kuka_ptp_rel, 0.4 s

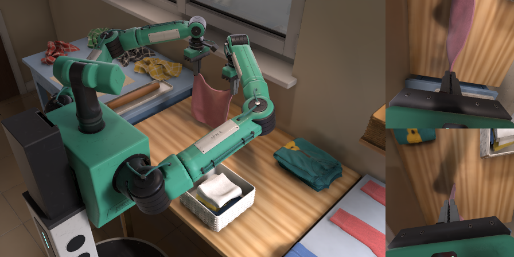R joints 106 13 -89 67 -77 100 -35, 677 -31 278, 0 0 -100, -100 0 0, 3. L joints 106 31 -88 78 101 -102 -42, 669 181 282, 0 0 -100, -100 1 0, 3. Torso joints 514. Base. Camera -335 -861 1114, 54 57 -62, 73 -69 0

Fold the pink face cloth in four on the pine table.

R: PTP_REL {A1 -1.46, A2 3.73, A3 -1.71, A4 9.71, A5 -0.72, A6 -3.97, A7 5.40}
R: GRIP(0.1)
L: PTP_REL {A1 -2.28, A2 4.08, A3 -0.53, A4 8.88, A5 -1.47, A6 3.25, A7 4.29}
L: GRIP(0.0)
SET_torso({t1 1.8})
